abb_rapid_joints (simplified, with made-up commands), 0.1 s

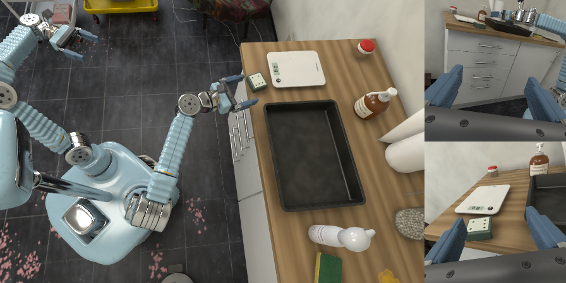R joints -25 4 -1 93 86 -51 79, 605 -267 1013, 89 -41 -17, -42 -91 0, 90. L joints -15 -9 -47 95 61 100 83, 384 317 949, 34 -94 -7, -94 -35 7, 94. Torso joints 238. Camera 186 -409 1672, 28 16 -95, 64 -77 6
T_ROB_R: MoveAbsJ [-25.2,3.7,-1.2,92.5,86.1,-50.7,79.5], v10, fine, tool0;
T_ROB_R: g_MoveTo 90.0;
T_ROB_L: MoveAbsJ [-14.6,-8.7,-46.9,95.5,60.6,99.7,82.9], v10, fine, tool0;
T_ROB_L: g_MoveTo 94.0;
Set_torso [237.9];

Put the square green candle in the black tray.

T_ROB_R: MoveAbsJ [-25.1,12.0,-0.1,78.3,100.6,-56.8,66.4], v600, fine, tool0;
T_ROB_L: MoveAbsJ [-14.6,-8.6,-47.0,95.4,60.6,99.9,82.9], v10, fine, tool0;
